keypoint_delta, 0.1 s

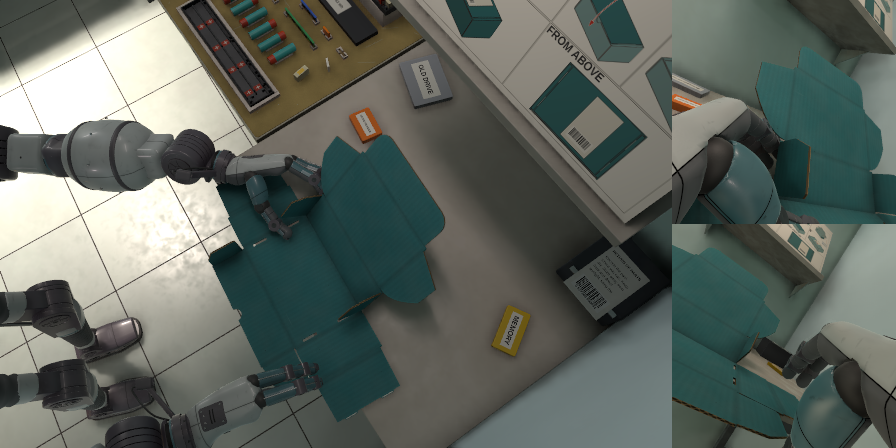R -141 913 36, 63 74 23, 70 -67 25, 100, tips 21 -2 153, 30 118 155, 6 118 155. L -118 915 344, 58 38 -72, -81 28 -51, 76, tips 34 -12 153, 29 -108 155, 6 -108 154. Base. Camera 934, -6 94 33, 100 6 0

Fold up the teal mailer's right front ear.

R519511511500500500500500500t500500500i500501499m500500500 L500503498497505501504499503t487504500i501500500m500500500 B500500500
